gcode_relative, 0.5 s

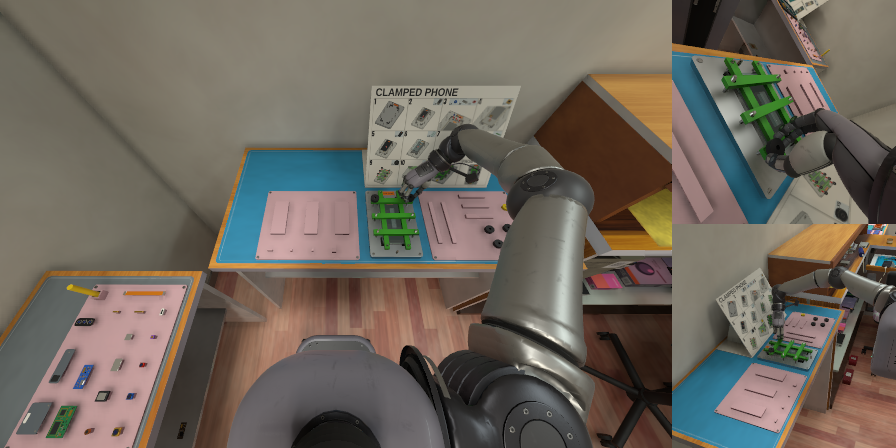R 544 -229 58, 0 0 -100, -31 95 1, 18, tips 12 24 104, 20 56 105, 5 54 105, -8 34 53. Base. Head 0 59. Camera 120 -2 601, 51 0 -86, 0 -100 0

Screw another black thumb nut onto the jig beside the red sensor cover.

G91 G1 X0.6 Y0.0 Z0.6 A-0.3 B-0.2 C-55.4 S2.7
M100 (ring) 0.0 0.3 -3.0
